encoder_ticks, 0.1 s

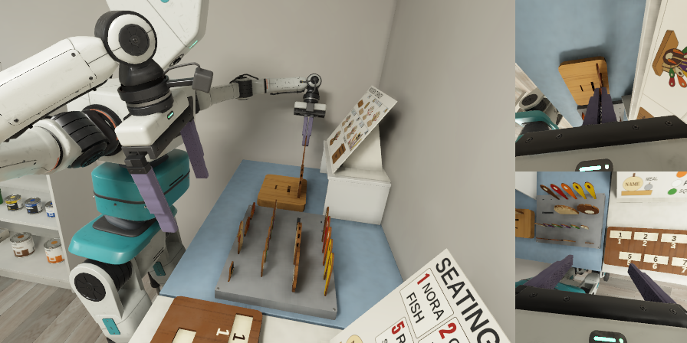R joints 135 83 -93 125 -57 102 -129, 314 -294 280, 17 25 -95, 3 -97 -25, 128. L joints 104 70 -97 56 -63 101 -96, 461 506 165, 3 -44 -90, 100 7 0, 3. Torso joints 380. Base. Camera 529 -724 531, -19 90 -39, 97 24 7
3581,2990,986,3469,1398,3203,576,128,3229,2848,944,2688,1328,3202,954,3,380,0,0,2048

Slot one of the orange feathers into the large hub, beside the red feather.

3581,2990,987,3469,1398,3203,576,128,3228,2851,944,2694,1328,3199,957,0,380,0,0,2048
